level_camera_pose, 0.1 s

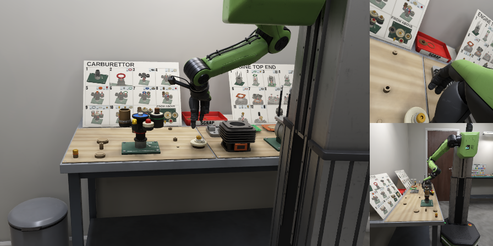R 52 315 1151, -2 100 6, 26 -6 96, 69, tips 15 4 125, 24 88 125, 6 88 125, -10 40 66. Base. Camera 414, 1 27 96, 100 -4 0
R513579538498600506526494596069t500500500i500500500m500500500r500500500 B500500500

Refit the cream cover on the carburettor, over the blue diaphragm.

R516585538500600506537495593069
